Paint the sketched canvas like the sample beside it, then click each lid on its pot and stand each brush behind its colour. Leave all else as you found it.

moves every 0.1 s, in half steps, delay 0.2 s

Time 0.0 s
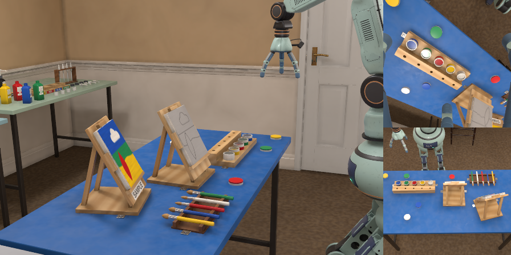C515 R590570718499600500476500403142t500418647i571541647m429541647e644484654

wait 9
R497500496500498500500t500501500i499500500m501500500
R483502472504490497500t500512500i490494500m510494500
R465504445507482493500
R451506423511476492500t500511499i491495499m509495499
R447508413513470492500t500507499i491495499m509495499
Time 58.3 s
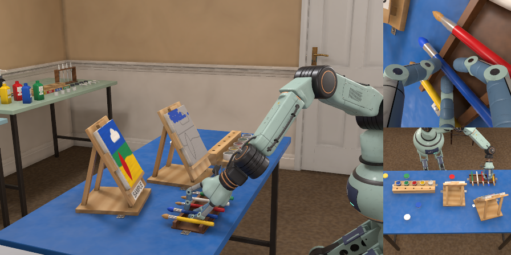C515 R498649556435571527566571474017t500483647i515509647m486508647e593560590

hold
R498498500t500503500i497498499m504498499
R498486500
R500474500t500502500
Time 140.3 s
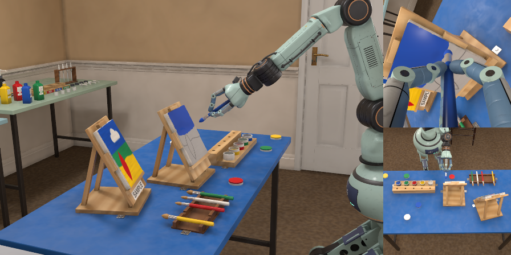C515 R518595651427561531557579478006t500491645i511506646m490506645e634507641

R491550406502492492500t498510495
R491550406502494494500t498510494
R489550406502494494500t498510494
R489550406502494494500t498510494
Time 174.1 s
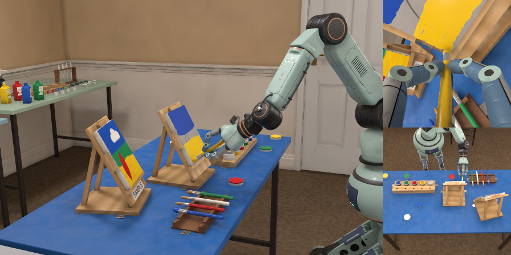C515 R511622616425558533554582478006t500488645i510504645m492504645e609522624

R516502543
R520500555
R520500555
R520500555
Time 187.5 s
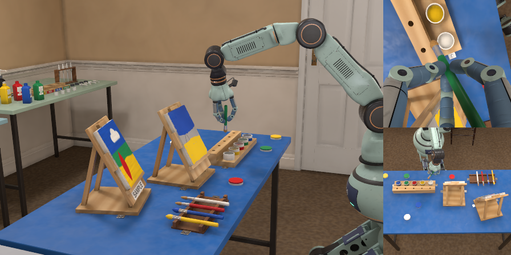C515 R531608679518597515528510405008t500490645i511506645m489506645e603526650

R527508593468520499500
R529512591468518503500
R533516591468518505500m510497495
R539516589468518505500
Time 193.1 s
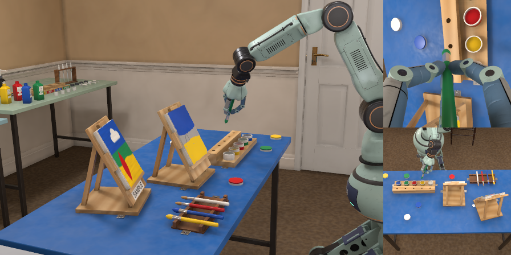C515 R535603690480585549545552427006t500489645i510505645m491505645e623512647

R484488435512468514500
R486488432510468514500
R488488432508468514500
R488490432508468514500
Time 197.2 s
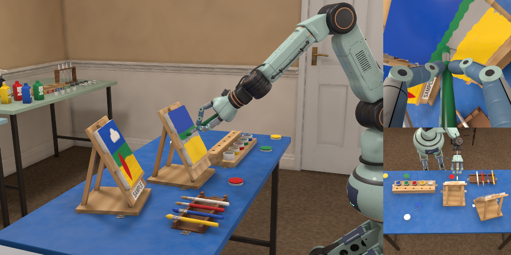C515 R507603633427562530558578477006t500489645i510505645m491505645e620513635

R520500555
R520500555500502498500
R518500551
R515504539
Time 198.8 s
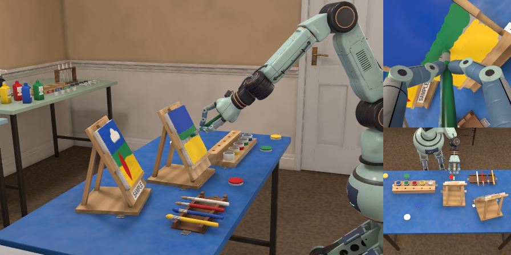C515 R509605636428563531558578476006t500489645i510505645m491504645e620513636

R478498447
R480498455
R487500468
R497508484
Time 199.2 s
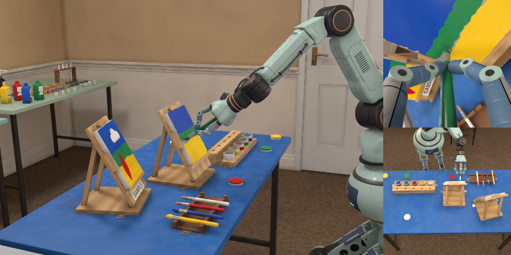C515 R504605624428562530558578477006t500489645i510505645m491504645e616516631

R508518498
R510514504
R504506502
hold
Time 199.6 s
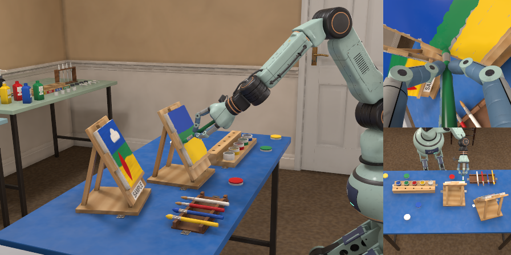C515 R504606620428562530558578477006t500489645i510505645m491504645e614517629

Rt501520487m519486485
hold
R500500504
R509502520
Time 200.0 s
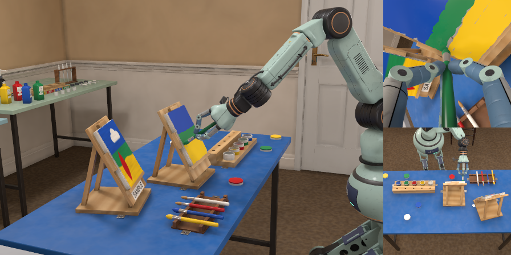C515 R504607620428562530558578477006t500489645i510505645m491504645e614517629

R515504535
R520502547
R518498553
R516494557
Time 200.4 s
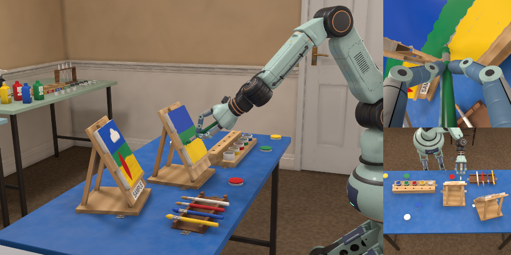C515 R506608625427562530558578477006t500489645i510505645m490504645e615516631

R516490557
R518494555
R520500553
R522506553
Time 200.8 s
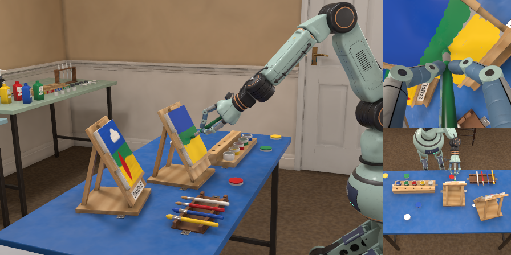C515 R510606637427562530558578477006t500489645i510505645m490504645e620513636

R524512551500502498500
R522510545
R515504539
R507498528
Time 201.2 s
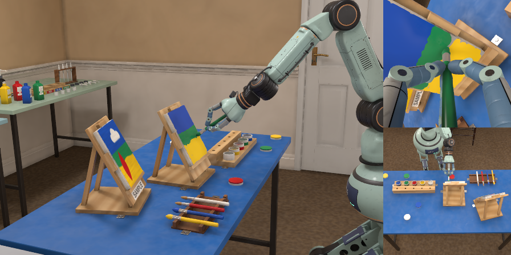C515 R516608649428563530558578476006t500489645i510505645m490504645e625511640

R502490514
R516482499
R532480487
R537486473
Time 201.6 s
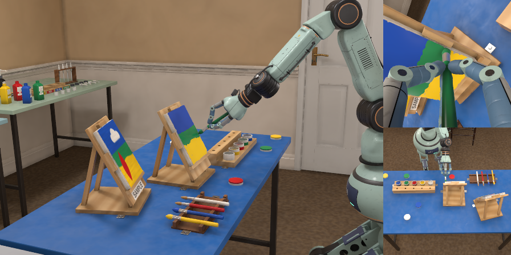C515 R517606653428563530558578476006t500489645i510505645m490504645e627510641

R531498459500498498500
R512522436500496496500
R499544420500496496500
R491554410502496496500
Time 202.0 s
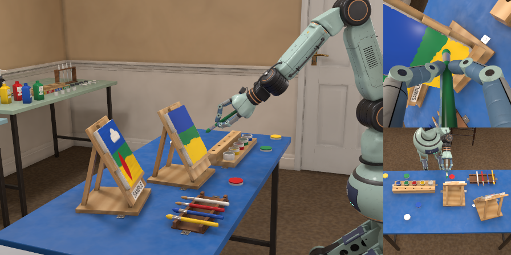C515 R524606644428563529559577477006t500489645i510505645m490504645e632508639

R489552410502496498500
R489550410
R487550410502498502500
R483550409502500504500
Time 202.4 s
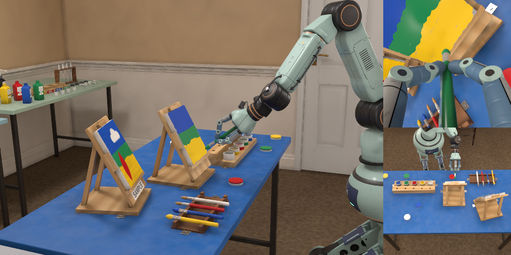C515 R522617624429564529561577479006t500489645i510505645m490504645e620514632

R483552407502500506500
R481550409502502508500t501520487i477483480m519487486
R479548413500502510500
R477548417500504512500
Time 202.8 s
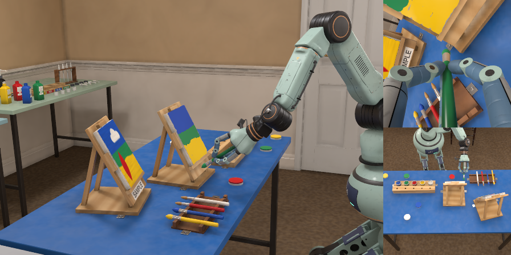C515 R519627607427562530559579481006t500489645i510505645m490504645e611520623

R479544427500504512500
R484540453498502508500
R487536478498500506500
R490534494
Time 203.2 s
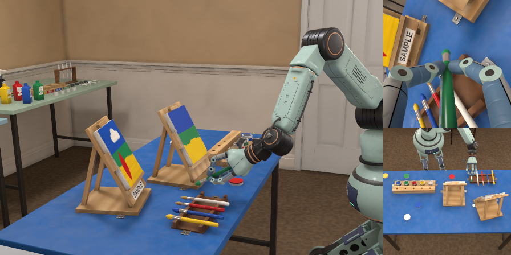C515 R514636590424556533552583479006t500489645i510505644m490504645e602533608

R492534502
R494522502t501521487
hold
hold
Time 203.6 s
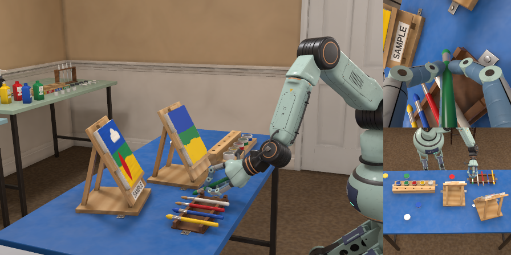C515 R512644589423554533550584479006t500489645i510505645m490504645e598539605

hold
R500504500498500496500t501514492i484486487m512491492
R500506500498498494500t501510495i488489491m507494496
R500506500498498492500t501507496i492491493m502496498
R500508500496500490500t501506497i494494495m500498499
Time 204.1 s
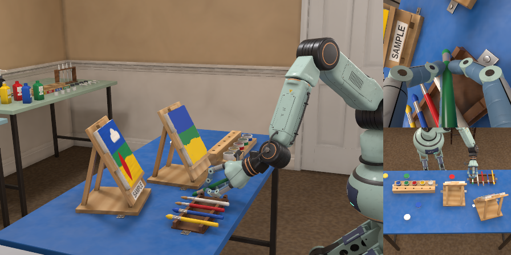C515 R512644589423555532551583478006t500489645i510505645m490504645e597540605

R500508500496500490500t501505498i496497497m500499500
R500508500496498490500t501504498i497500499m500501500
R500506500496498490500t500501500i500503501
R500506502496500490500m503500498
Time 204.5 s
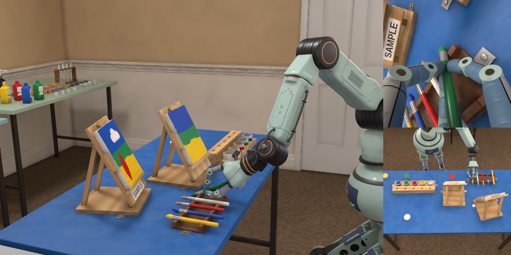C515 R512646589427561531556580477008t500488645i511503644m487505646e597539606

R500506500496500490500i499502500m504499498
R500506500496498492500i499500500m503499499
R500504500498498492500m501500500
R500504500498500492500t500499500i500499500m498500501
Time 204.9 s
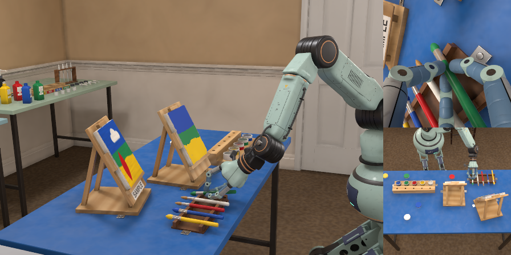C515 R512648589431567528562574475010t500489645i512506645m487506646e597538608

R500504500t500497500i502501499m497502500
Rt500494500i504502499m495503500
Rt500490501i507505501m494504500
Rt500491501m496504500
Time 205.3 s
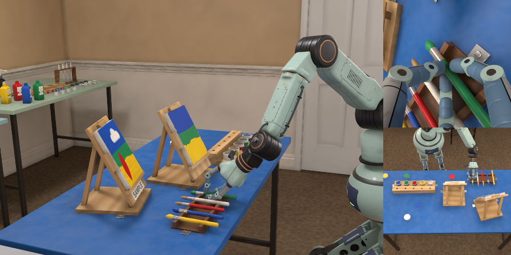C515 R512648589434570526565571474012t500488645i513505645m485506647e597538608

hold
Ri502502501m497503501
Rm497503501
R500498500m497504501
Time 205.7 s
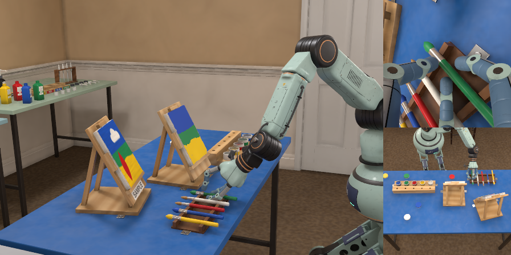C515 R512648589434570526565571474026t500478646i519510646m482509646e597538608

R500480500m496504501
R502464496t500503501i498499500m500501501
R505460480t500502499i495498498m505497498
R507466460t500505498i491495496m510493496
R512480450t500501499i498499499m502498499
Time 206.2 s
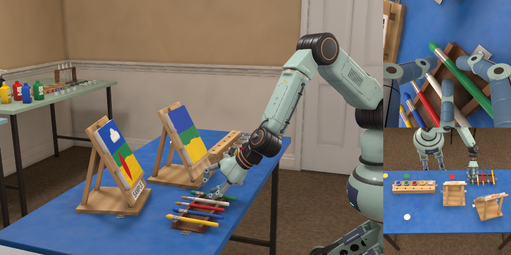C515 R512643588434570526565571474029t500478647i519510647m480512647e600535609

R516492449500498500500t500504500i497498499m503498499
R511498470t500499501i504502502m496502502
R504500490t500500501i499500500m501499500
Rt500498501i503502502m497502502
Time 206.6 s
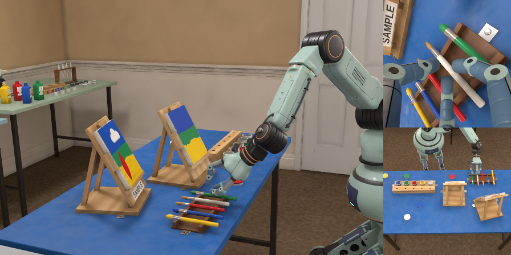C515 R515640579434570526566571474019t500481645i514508645m486508645e602535605

Rm498501501
R498502500
R484514501
R470526499
R468530497500502498500
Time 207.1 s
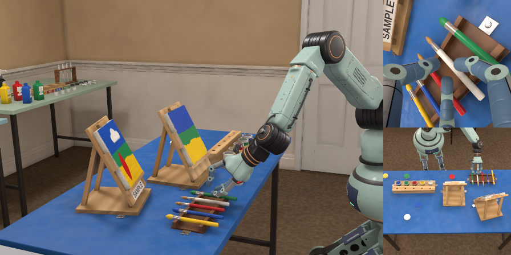C515 R515640578434570526566571474023t500480646i516510647m483510646e601536604

R474530499
R482528503
R488524504
R496516502
